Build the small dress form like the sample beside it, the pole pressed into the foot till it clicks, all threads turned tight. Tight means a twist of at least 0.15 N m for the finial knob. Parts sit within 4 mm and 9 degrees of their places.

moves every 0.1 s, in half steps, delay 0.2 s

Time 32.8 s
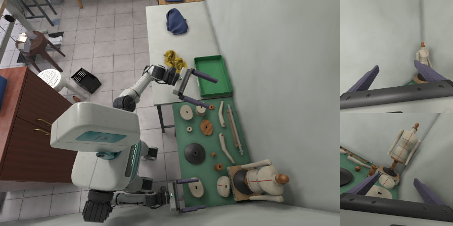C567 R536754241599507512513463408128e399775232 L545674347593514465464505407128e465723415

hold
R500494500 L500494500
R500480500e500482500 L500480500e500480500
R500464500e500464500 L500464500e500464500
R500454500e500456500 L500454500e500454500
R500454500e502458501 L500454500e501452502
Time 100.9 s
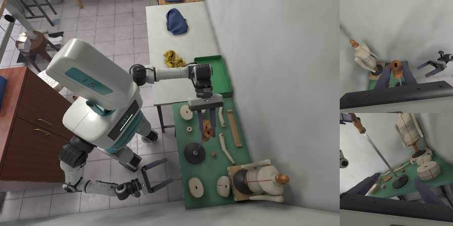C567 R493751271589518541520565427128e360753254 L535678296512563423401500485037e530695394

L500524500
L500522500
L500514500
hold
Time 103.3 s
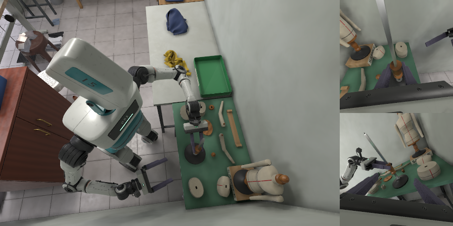C567 R493751271589518541520565427128e360753254 L535759296512563423401500485037e508731418

L503540497
L503520497
hold
hold
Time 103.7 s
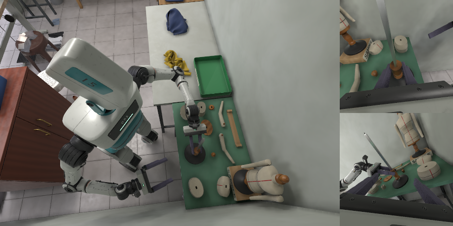C567 R493751271589518541520565427128e360753254 L535766296511563423401500485037e505734419

L501502498500498500532
hold
hold
hold
hold
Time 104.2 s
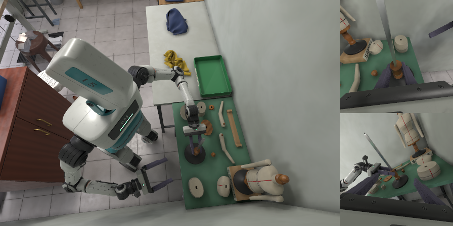C567 R493751271589518541520565427128e360753254 L535767296512563423401500484064e505734419

hold
L499490511
L496472532
L495460555500500500540
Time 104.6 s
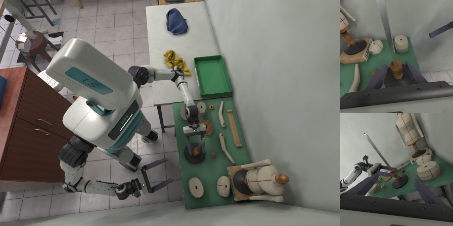C567 R493751271589518541520565427128e360753254 L535766296512563423401500484069e505733419

L496458569502502499540
L505466579502502501540
L517476591502502501540
L523488599504502501540
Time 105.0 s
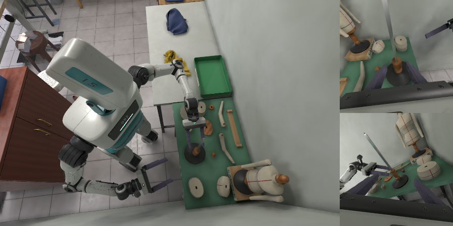C567 R493751271589518541520565427128e360753254 L534758308512563424401500485069e503721433

L530496600504502501520
L537506596504502501500
L540516593504502501500
L545524587504502501500
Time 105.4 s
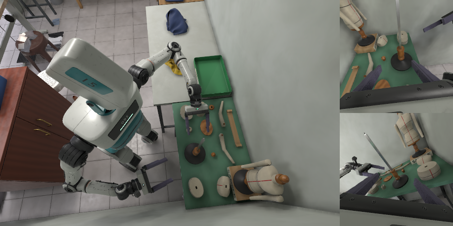C567 R493751271589518541520565427128e360753254 L541756332510566426401500486114e498695447

L548534584504502501500
L548550570506502500500
L549568549506504500500
L537564527
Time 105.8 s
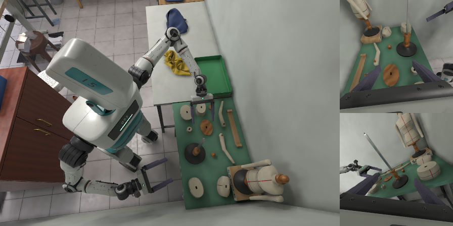C567 R493751271589518541520565427128e360753254 L551764350509569428401500487114e498685448

L515534510504500499500
L502506501
L498498499502500499500
hold
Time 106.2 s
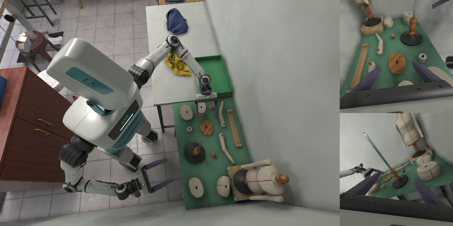C567 R493751271589518541520565427128e360753254 L556772354508570429401500489114e498696447

hold
L503518481
L505538459e509568479
L505548451
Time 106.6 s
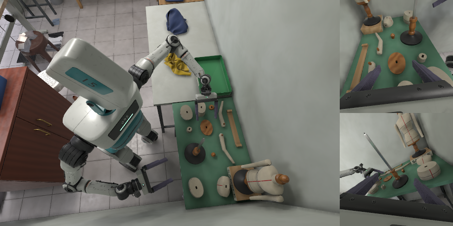C567 R493751271589518541520565427128e360753254 L556772354508571430401500489114e498699446

L506544455
L504536463
L503528472
L500516485
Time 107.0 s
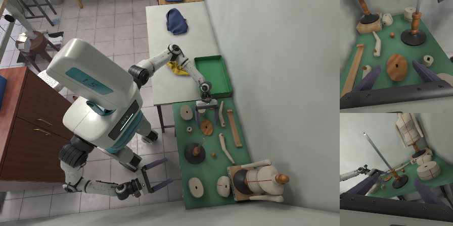C567 R493751271589518541520565427128e360753254 L557782344508571430401500489114e500713440

L501504496
hold
L500500500500500500460
L500500500500500500460
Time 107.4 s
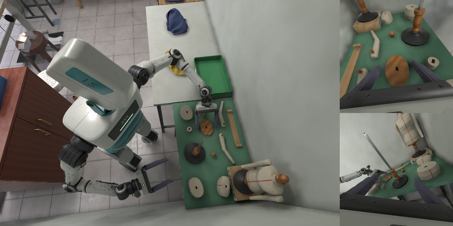C567 R493751271589518541520565427128e360753254 L557785341508571430401500489114e501715439

L500500500500500500460
hold
L500500500500500500460
L500500500500500500460
L500500500500500500490
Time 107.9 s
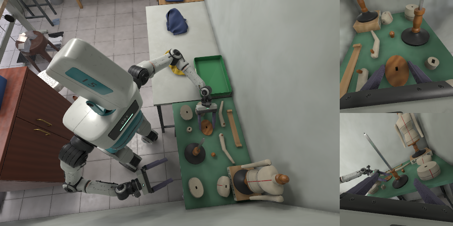C567 R493751271589518541520565427128e360753254 L557785341508571430401500489082e501715439

L500500500500500500490
L500500500500500500490
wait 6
L500468500
L499434498
L498414492
L493410483
L491408474
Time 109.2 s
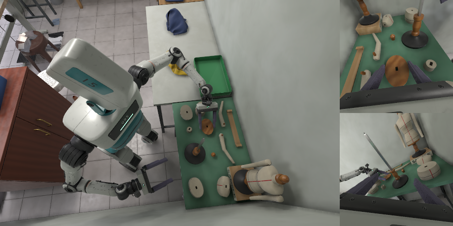C567 R493751271589518541520565427128e360753254 L557773340508571430401500489082e502709441

L489404468498498501500
L490404463
L488404464
L487404462
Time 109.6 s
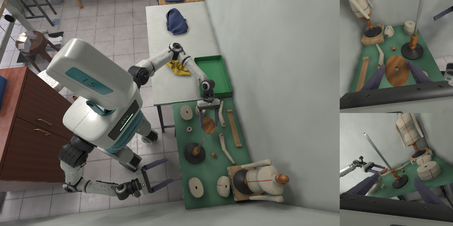C567 R493751271589518541520565427128e360753254 L555753334509571430401500487082e504704441

L489406461500498500500
L490406463
L488404464
L488404464
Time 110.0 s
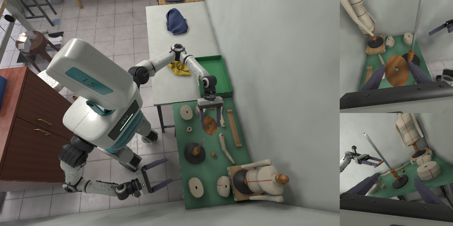C567 R493751271589518541520565427128e360753254 L553732326510571430401500486082e509705435

L488406464
L490406463500498500500
L489406461
L487406462
